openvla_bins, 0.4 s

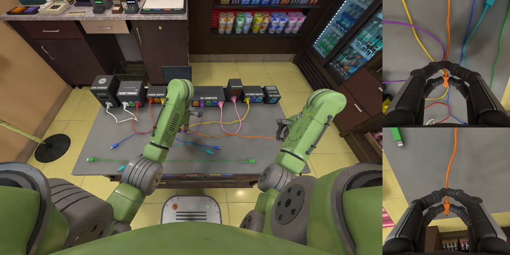R 443 50 667, 2 53 85, 11 -85 52, 0, tips 19 -5 147, 18 5 146, -18 11 146, -18 -10 145. L -41 1 708, -1 53 85, -12 84 -53, 0, tips 18 3 147, 18 -6 147, -18 -11 146, -18 10 145. Base. Head 0 58. Camera 675, 0 -53 -85

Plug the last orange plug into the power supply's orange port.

67 101 132 128 98 81 1 128 128 128 128 128 128 128 128 128 128 128 128 104 102 126 129 154 170 0 128 128 128 128 128 128 128 128 128 128 128 128 128 128 128 128 128
